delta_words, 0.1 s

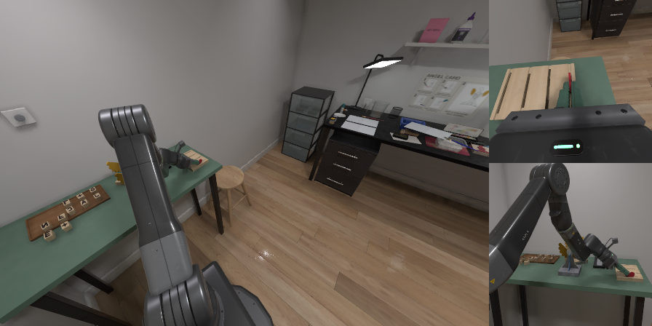R -279 584 746, 49 62 61, 78 0 -63, 3. Base. Camera 1425, 0 62 78, 100 0 0

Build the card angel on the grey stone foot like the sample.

R up 5 close 3 B500500500
